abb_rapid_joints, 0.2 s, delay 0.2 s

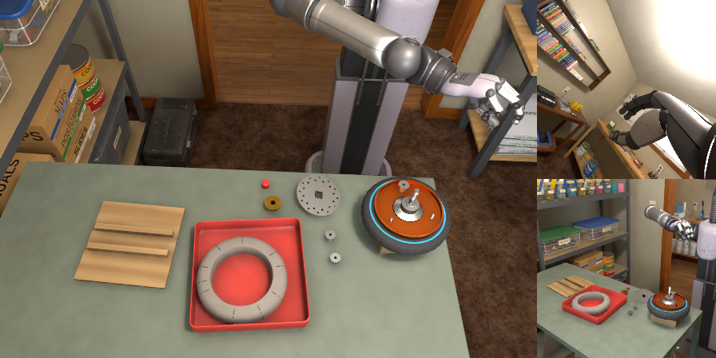R joints 126 36 67 93 7 -1 -64, 587 74 432, 44 65 -62, 44 45 78, 29, tips 13 19 104, 20 60 105, 5 60 105, -8 34 55. Torso joints 831. Base. Camera 1128 -301 984, -58 -3 -81, -5 100 0
MoveAbsJ [126.1,35.8,67.2,93.0,7.4,-1.1,-63.9], vmax, fine, tool0;
g_MoveTo 28.6;
Set_thumb [12.8,18.7,104.2];
Set_index [19.8,60.0,105.3];
Set_middle [5.4,59.8,105.0];
Set_ring [-8.2,34.0,55.2];
Set_torso [831.4];
Set_base [0.0,0.0,0.0];

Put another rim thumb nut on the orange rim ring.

MoveAbsJ [127.7,41.0,62.0,85.0,-26.8,-31.7,-38.2], vmax, fine, tool0;
g_MoveTo 28.2;
Set_thumb [12.9,18.7,104.1];
Set_index [19.7,59.1,105.3];
Set_middle [5.4,60.0,105.5];
Set_ring [-8.2,33.8,55.1];
Set_base [0.1,-0.1,0.0];
